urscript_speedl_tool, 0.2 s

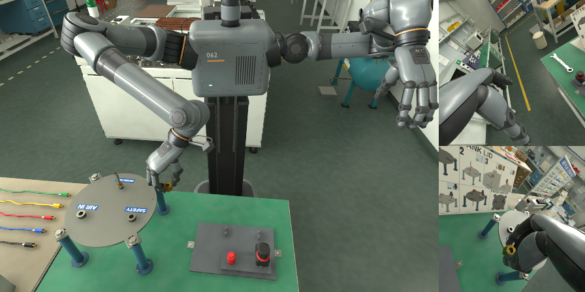R -152 559 480, 0 100 -1, -88 0 -48, 15, tips 17 29 123, 25 61 124, 6 60 125, -14 43 56. L 399 331 512, 0 100 0, -5 0 100, 96, tips 17 13 122, 29 -106 123, 6 -107 125, -18 -107 121. Base. Camera 802, -1 65 76, 100 1 0

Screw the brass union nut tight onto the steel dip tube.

speedl(in_tool([-0.161, 0.134, -0.052, 0.00, 0.00, 0.00]), a=5) # right
rq_move(253) # right
set_thumb([0.000, 0.000, 0.000]) # right
set_index([0.000, 0.000, 0.000]) # right
set_middle([0.000, 0.000, 0.000]) # right
set_ring([0.000, 0.000, 0.000]) # right
speedl(in_tool([0.000, 0.000, 0.000, 0.00, 0.00, 0.00]), a=5) # left
rq_move(0) # left
set_thumb([0.000, 0.000, 0.000]) # left
set_index([0.000, 0.000, 0.000]) # left
set_middle([0.000, 0.000, 0.000]) # left
set_ring([0.000, 0.000, 0.000]) # left
set_base([0.000, 0.000, 0.00])
